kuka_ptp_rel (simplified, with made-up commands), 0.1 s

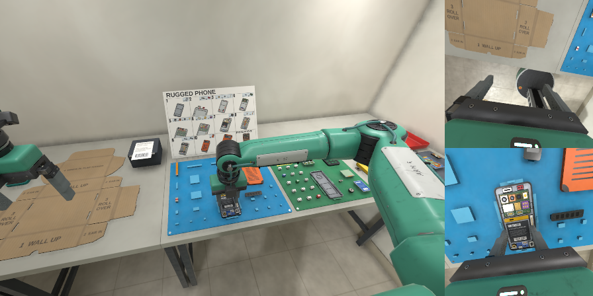R joints 87 35 -98 115 -97 82 80, 494 -105 21, 1 0 -100, 1 -100 0, 49. L joints 104 69 -82 125 -73 104 -122, 432 324 236, 0 0 -100, 0 -100 0, 110. Torso joints 599. Base. Camera 139 -16 549, 77 -15 -62, -19 -98 0

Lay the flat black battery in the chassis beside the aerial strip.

R: PTP_REL {A1 -0.15, A2 0.01, A3 -0.05, A4 -0.17, A5 -0.15, A6 -0.10, A7 -0.15}
R: GRIP(44.0)
